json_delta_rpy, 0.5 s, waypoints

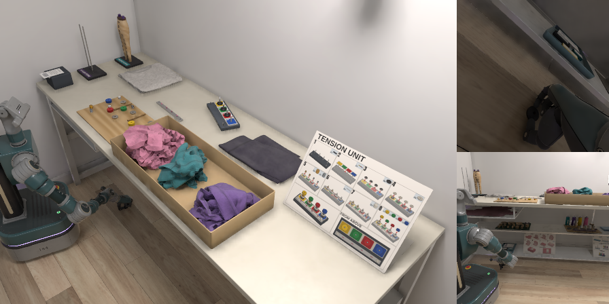R 499 24 -4, -1 0 -100, 95 32 -1, 14, tips 17 27 106, 17 68 107, 6 44 65, -10 40 58, -21 40 53. Base. Camera 366 -1907 1827, 33 73 -60, 91 -41 0

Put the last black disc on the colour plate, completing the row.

{"arm": {"position": {"x": -0.2, "y": -0.8, "z": 11.1}, "grip": 0.00, "thumb": {"thumb_x": 0.5, "thumb_y": 8.2, "thumb_z": -2.9}, "index": {"index_x": 1.1, "index_y": -8.4, "index_z": -3.0}, "middle": {"middle_x": 0.0, "middle_y": 1.0, "middle_z": -2.3}, "ring": {"ring_x": -0.4, "ring_y": 1.0, "ring_z": -1.2}, "little": {"little_x": 0.0, "little_y": 0.9, "little_z": -1.4}}, "base": {"forward": 0.0, "left": -0.1, "turn_left": 0.0}}
